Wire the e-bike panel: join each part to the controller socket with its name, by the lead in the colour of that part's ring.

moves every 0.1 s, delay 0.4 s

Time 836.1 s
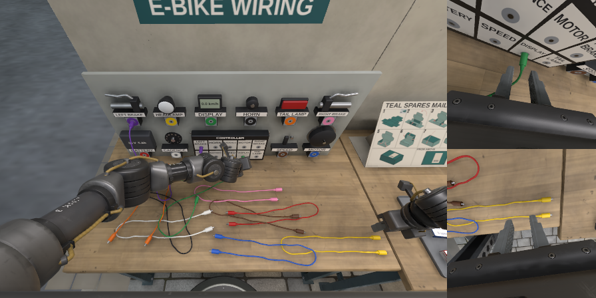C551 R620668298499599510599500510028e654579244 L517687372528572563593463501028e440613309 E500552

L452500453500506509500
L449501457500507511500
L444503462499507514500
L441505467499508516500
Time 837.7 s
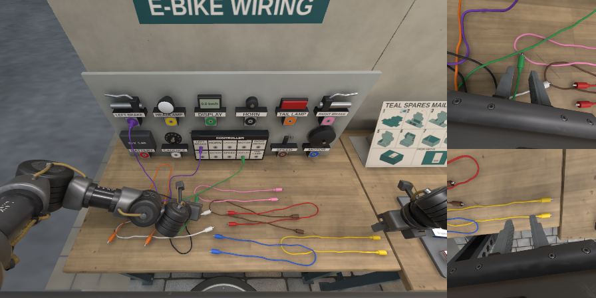C551 R620668298499599510599500510028e654579244 L468691329513581558598500479028e394608303 E500552

L504523517500498500500
L503519514500498500500
L502513510
R500500499 L501507506
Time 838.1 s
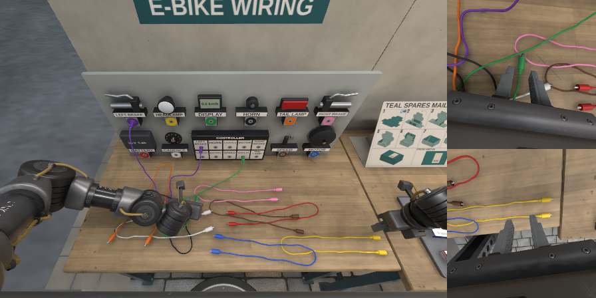C551 R620668298499599510599500510028e654579244 L469694331512581558598500480028e395609303 E500552

L500504502
L500502500
hold
hold
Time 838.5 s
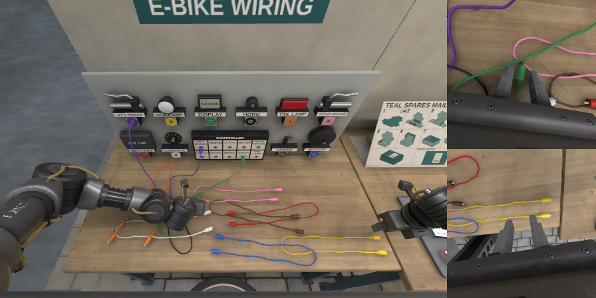C551 R620668298499599510599500510028e654579244 L470701336511581558598500482028e400612303 E500552

L500500500500500500472
hold
hold
hold
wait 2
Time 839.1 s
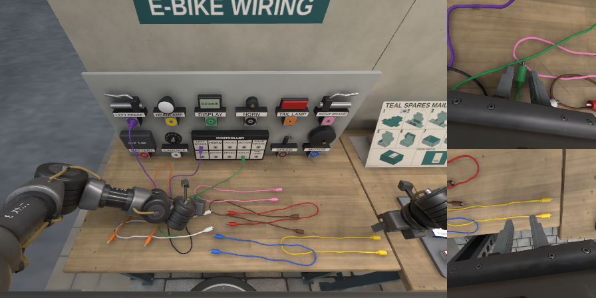C551 R620668298499599510599500510028e654579244 L470702337511581558598500482028e401612303 E500552

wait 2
L500492500
L501483500499500499500
L502469499497500496500e484490501
L504459498496499492500e479488499
L508450499494498489500e479488498
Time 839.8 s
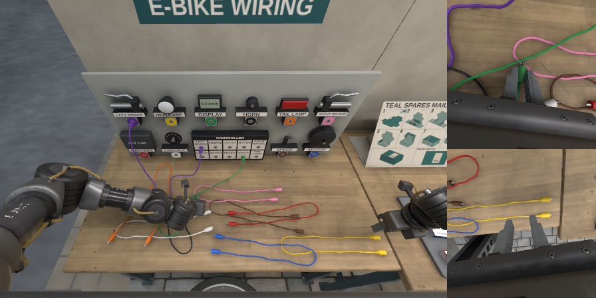C551 R620668298499599510599500510028e654579244 L470702337511581558598500482013e401612303 E500552

L512447501493498486500e483486500
L516444506493497484500e490481507
L520443512493497484500
L523443521495496486500
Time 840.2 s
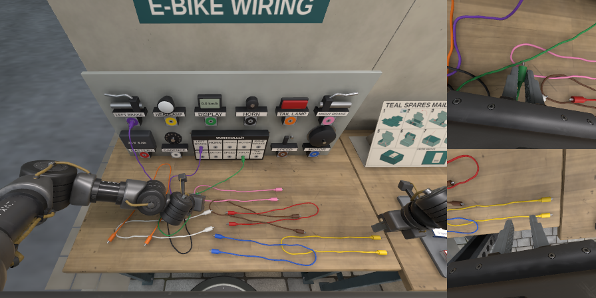C551 R620668297499599510599500510028e654579244 L471690336515582556598494482013e395608303 E500552

L523446528498495491500
L521450537502493498500
L516455544506492504500
L510462552508492510500
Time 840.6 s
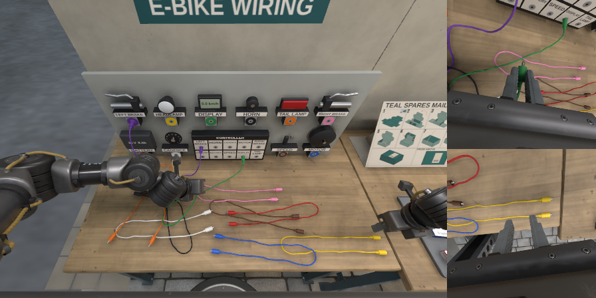C551 R620668298499599510599500510028e654579244 L477668339530582549595472487013e391601306 E500552

L504470556509493513500
L500479555508494512500e535474517
L497488548506496508500e520481510
L496495535503497504500
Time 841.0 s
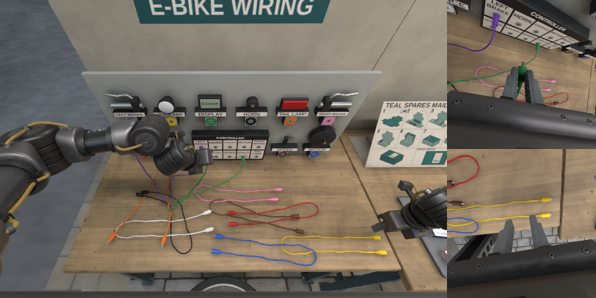C551 R620668298499599510599500510028e654579244 L485648353531579553594467495013e401589317 E500552

L497498521
L499500509
L500500504
hold
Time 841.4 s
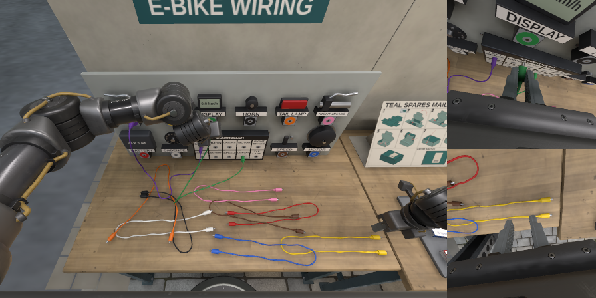C551 R620668298499599510599500510028e654579244 L486639371515577562598481500013e414578324 E500552

hold
hold
hold
L499500499
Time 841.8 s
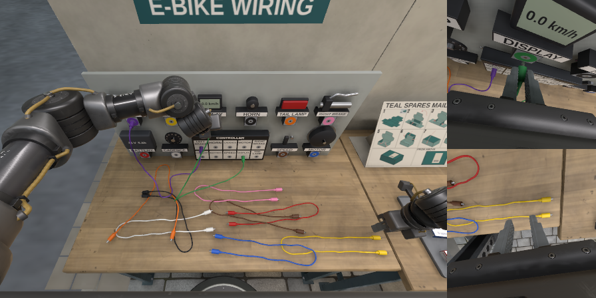C551 R620668298499599510599500510028e654579244 L486638379513576563598483501013e416577325 E500552

hold
L499500499
hold
hold
hold
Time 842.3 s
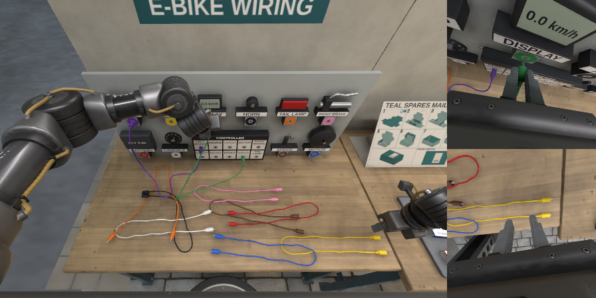C551 R620668298499599510599500510028e654579244 L485638379513576563598483501013e415577324 E500552

L499500503
L499500505
L499500508
L500500508
L500500509
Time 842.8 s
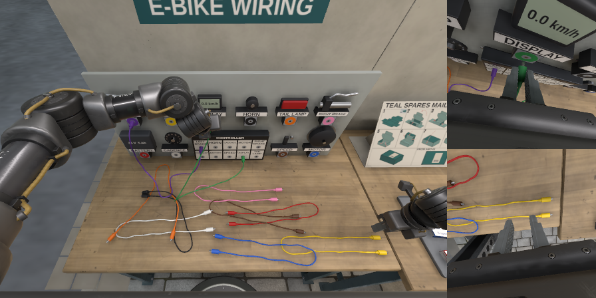C551 R620668298499599510599500510028e654579244 L485638379513576563598483501013e415577324 E500552

L500499511501500500500
L499499516
L499499520
L499499521
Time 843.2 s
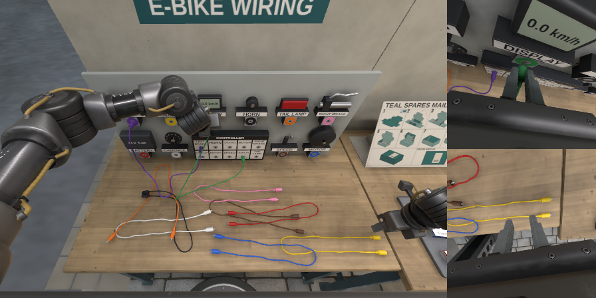C551 R620668298499599510599500510028e654579244 L485639382513577563599483501013e415577325 E500552

L499499519
L500500512
L500500506
L500500505
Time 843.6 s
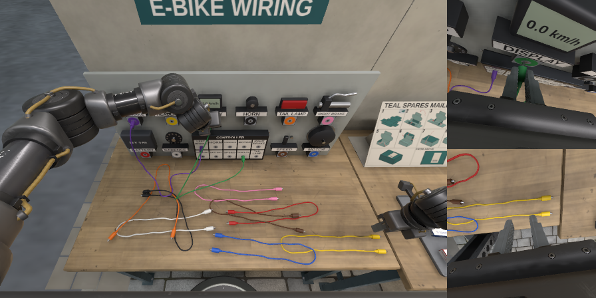C551 R620667299499599511599500510028e654579246 L485639384513578561599483500013e416577327 E500552

L500500505
hold
hold
hold
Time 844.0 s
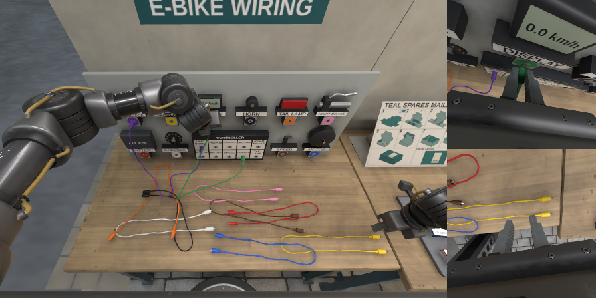C551 R620668298499599510599500510028e654579245 L485639383512577562599483501013e416577326 E500552

R500500502 L499500504
L499500502
L499500500
L499500497
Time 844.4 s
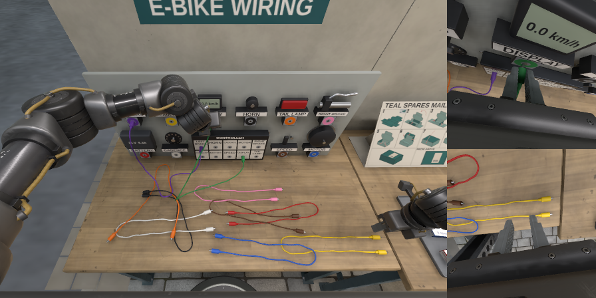C551 R620668298499599510599500510028e654579245 L485639383513577563599483501013e416577325 E500552

L499500495
L500500494
L500499495
hold
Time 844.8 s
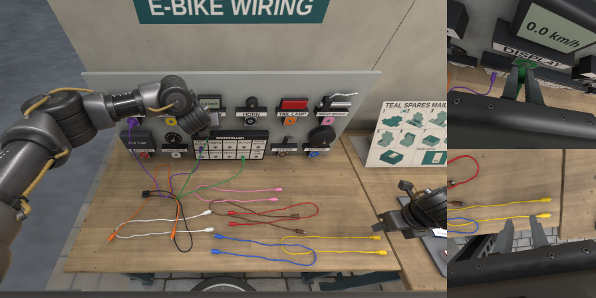C551 R620668298499599510599500510028e654579244 L485639382513576564599483501013e415577324 E500552

hold
hold
L501500498
L501500496
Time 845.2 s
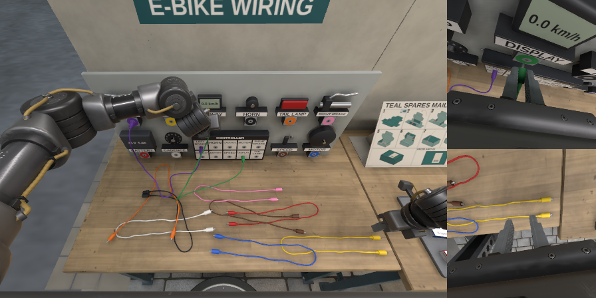C551 R620668298499599510599500510028e654579244 L485639380513576564599483501013e415577324 E500552

hold
hold
hold
L500500501496501500500
L501500501493502500500
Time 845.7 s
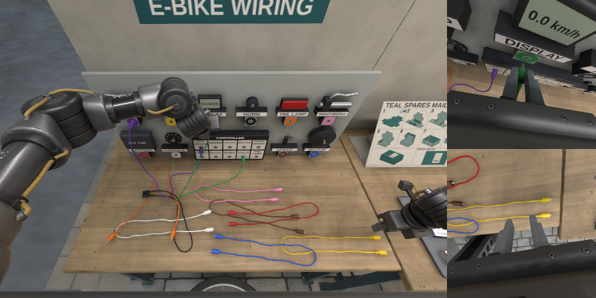C551 R620668298499599510599500510028e654579244 L485639379513576564599483501013e415577324 E500552

L502500502491502500500
L502500501491502500500
L502499501
L501500500498500500500
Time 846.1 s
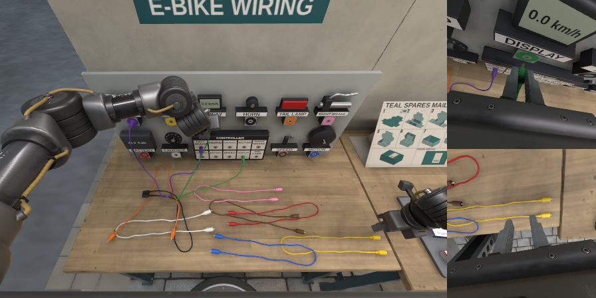C551 R620668298499599510599500510028e654579244 L485639380513578561599483501013e415577324 E500552

hold
hold
hold
L500499504
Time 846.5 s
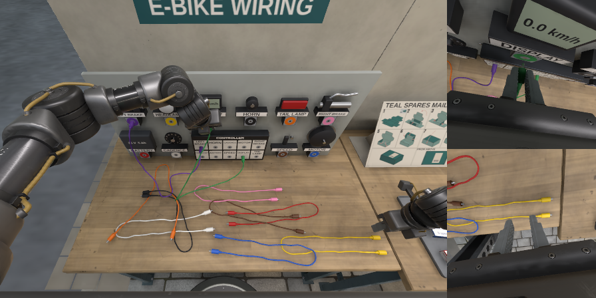C551 R620668298499599510599500510028e654579244 L486639380514583553599483500013e417575325 E500552

L500499508
L500499509
L500500508
L500500505
hold
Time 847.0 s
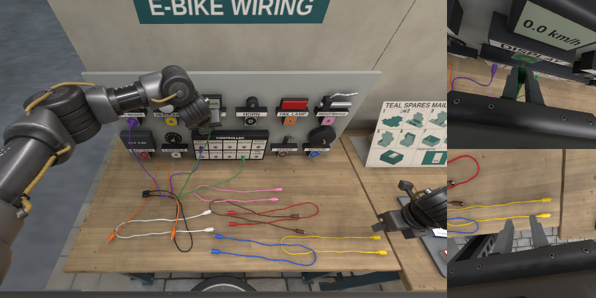C551 R620668298499599510599500510028e654579244 L486639381514583553599483501013e417575325 E500552

hold
hold
hold
hold
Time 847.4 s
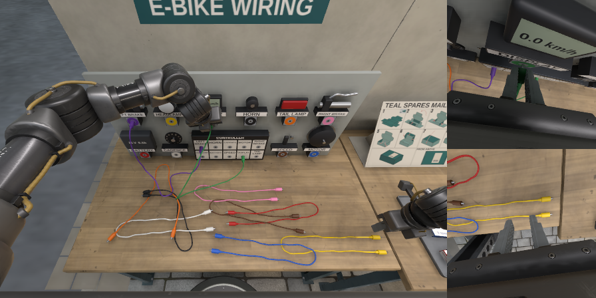C551 R620668298499599510599500510028e654579245 L486639384514584553599483500013e418575326 E500552

L499500505
L499501507
hold
hold
hold
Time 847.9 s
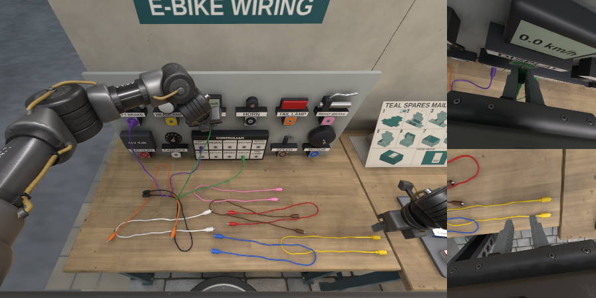C551 R620668298499599510599500510028e654579244 L486639384514584553599483500013e418574326 E500552

L500501503501500500510
L500500501501500500508
hold
L501501500
L501501497
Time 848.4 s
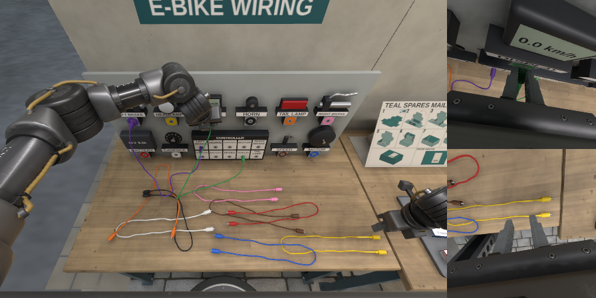C551 R620668298499599510599500510028e654579245 L486639384514584553599483500013e419574326 E500552

R500500499 L500500495
hold
hold
hold
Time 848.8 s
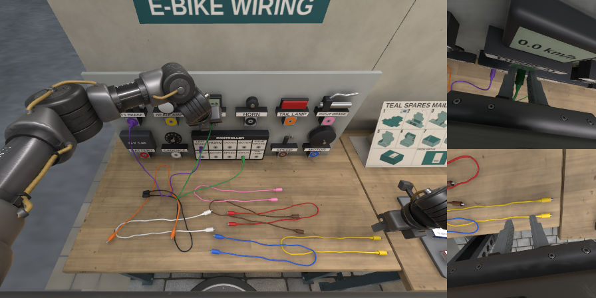C551 R620668297499599510599500510028e654579244 L486639384514583553599483500021e419574325 E500552

L500500500499500500479
hold
hold
hold
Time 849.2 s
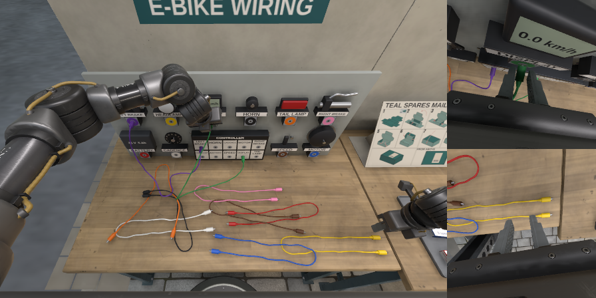C551 R620668298499599510599500510028e654579244 L486639383514583553599483500021e418575326 E500552

hold
hold
hold
hold
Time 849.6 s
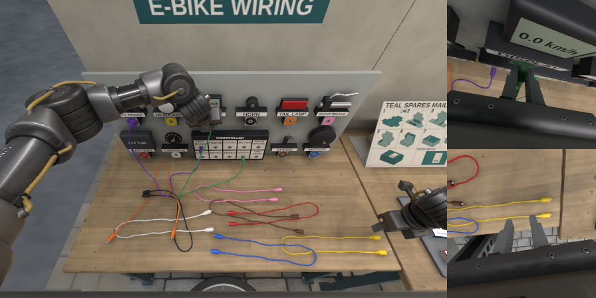C551 R620668298499599510599500510028e654579244 L486639383514584553599483500014e418575326 E500552

L500500502
L499500505
L499500507
L499500510501499500500
L499500512
L499500512
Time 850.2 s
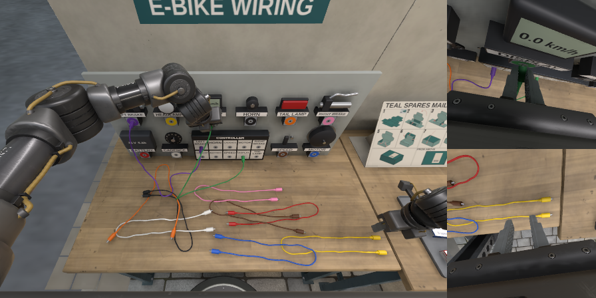C551 R620668298499599510599500510028e654579244 L486639383514584552599483500013e419575326 E500552

L499500513
L499500516
L499500518
L500503504500500500500
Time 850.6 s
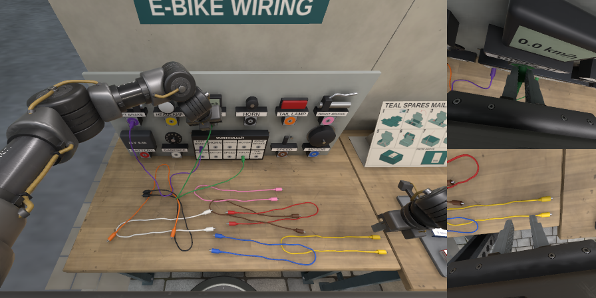C551 R620668298499599510599500510028e654579245 L486639385514584552599483500013e419574327 E500552

hold
hold
hold
L500503503500500500500
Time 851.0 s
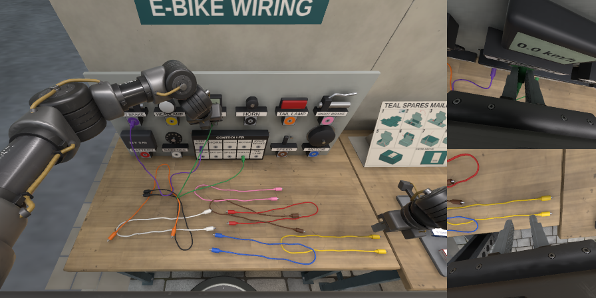C551 R620667298499599511599500510028e654579246 L486639387514585551599484501013e421574328 E500552

hold
hold
L500503502501500500500
L500503501502499499500
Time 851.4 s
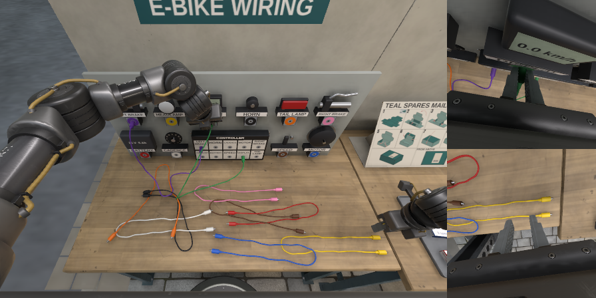C551 R620668298499599510599500510028e654579244 L486639385514585551599483500013e420574327 E500552

L500502500502499499500
hold
hold
hold
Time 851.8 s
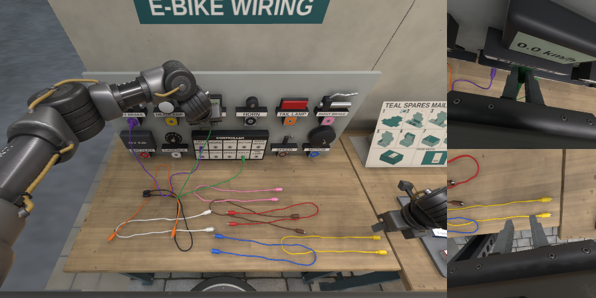C551 R620668298499599510599500510028e654579244 L486639385514585552599483500013e420574326 E500552

L500503501500500500515
L501503502
L501503503
L500501501
L499494496
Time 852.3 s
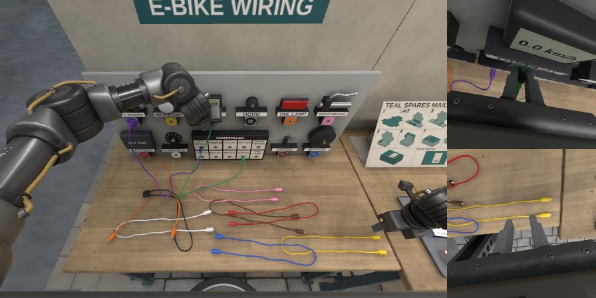C551 R620668298499599510599500510028e654579244 L486639385514584553598483501013e419575326 E500552

L498488488501500500500
L498485479505499500500
L499488469509499500500
L502497456507501497500e488500497
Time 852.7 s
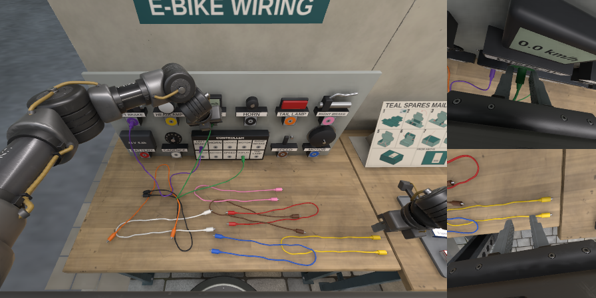C551 R620668298499599510599500510028e654579244 L486639385514584553598483501028e419575326 E500552

L503509446501505495500e482502496
L499524443493515496500e469511490
L495535446488526499500e460524482
L489544450486533503500e459530478
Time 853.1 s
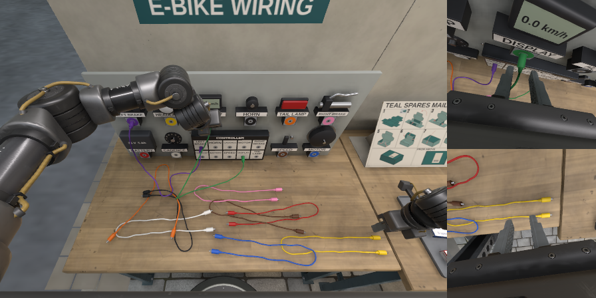C551 R620668298499599510599500510028e654579244 L486634377514580558598482501028e416574325 E500552

L485548454487535505500
L484551458492534507500
L484551461498533507500
L485550464505531505500
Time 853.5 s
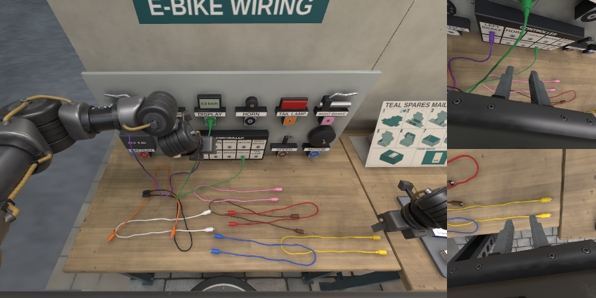C551 R620668298498599510599501510028e654579244 L485644353530583546595478478028e404579322 E500552

L485547467510528501500
L487543471513524498500
L490540474513522497500
L495537478512520496500
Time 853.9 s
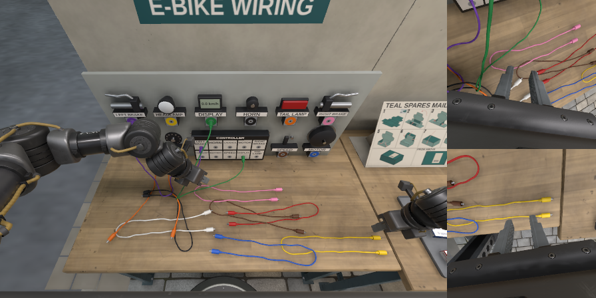C551 R620668298499599510599500510028e654579244 L479664336537590523578483439028e393589313 E500552

L499534483510517495500
L502527490507512496500
L504519496504507498500
L503509499
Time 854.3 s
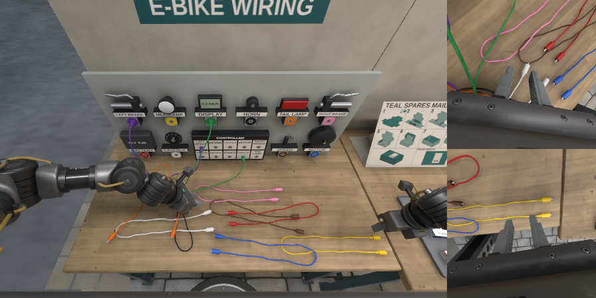C551 R620668298499599510599500510028e655579244 L475682325547585524553495415028e383602300 E500552

hold
hold
hold
hold
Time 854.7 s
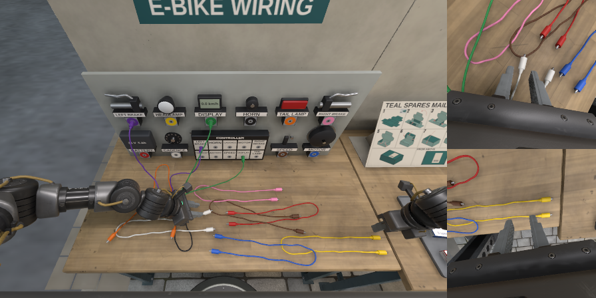C551 R620668298499599510599500510028e654579244 L475691321554581523540500408028e381609293 E500552

L500500501
L500499501
L501499501
hold
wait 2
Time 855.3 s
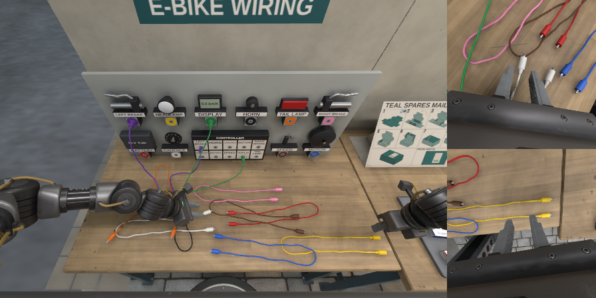C551 R620668298499599510599500510028e654579244 L475692321554581523539500408028e381609292 E500552

L506509502500502500500
L512519503500503500500
L515522503499503500500
L513518504500502500500
L509513503
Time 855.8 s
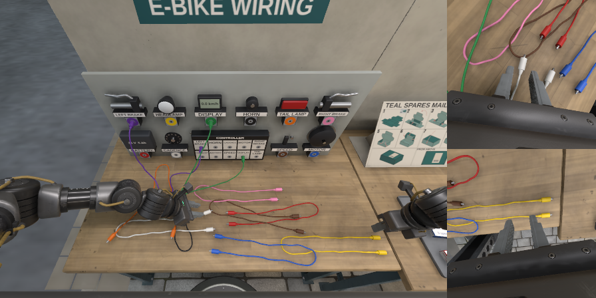C551 R620668298499599510599500510028e654579244 L476692322554581523539500408028e381609293 E500552

L504509501
L502504500
hold
hold
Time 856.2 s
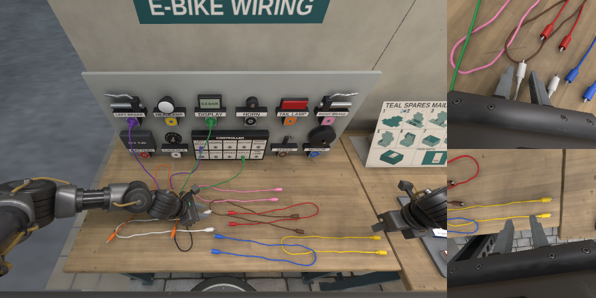C551 R620668298499599510599500510028e654579244 L481699323555581521536500407028e388614294 E500552

L500500501500500500472
hold
hold
hold
